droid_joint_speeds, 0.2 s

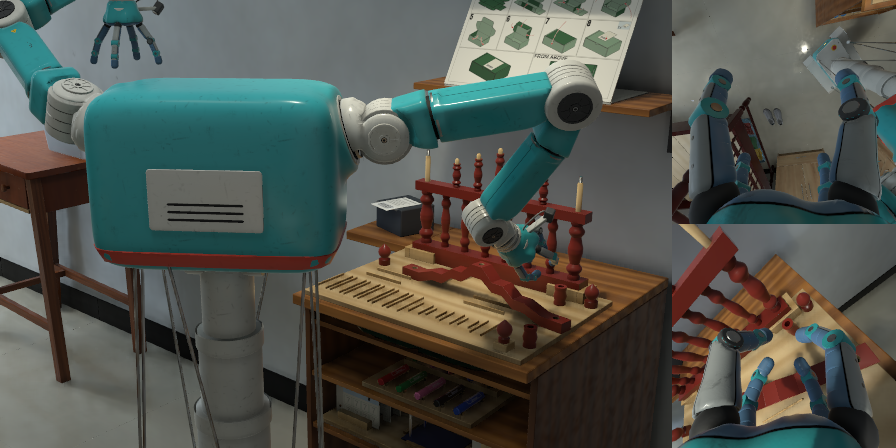R joints 6 107 -75 137 -21 -72 -44, 245 -584 134, 62 -56 -55, -50 25 -83, 38, tips 0 -26 123, 26 0 123, 0 26 123, -26 0 123. L joints 104 70 -65 87 -67 115 -44, 439 312 505, 0 0 -100, 0 -100 0, 126, tips 0 73 123, 73 0 123, 0 -73 123, -73 0 123. Torso joints 499. Base. Camera -1501 -368 746, 95 11 -30, 11 -99 -1

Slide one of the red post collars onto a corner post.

[-0.18, 0.14, -0.11, -0.13, -0.08, 0.65, 0.75, 0.70, 0.000, 0.000, 0.000, 0.000, 0.000, 0.000, 0.000, 0.000, 0.000, 0.000, 0.000, 0.000, 0.00, 0.00, 0.00, 0.00, 0.00, 0.00, 0.00, 0.00, 0.000, 0.000, 0.000, 0.000, 0.000, 0.000, 0.000, 0.000, 0.000, 0.000, 0.000, 0.000, 0.000, 0.000, 0.000, 0.00]
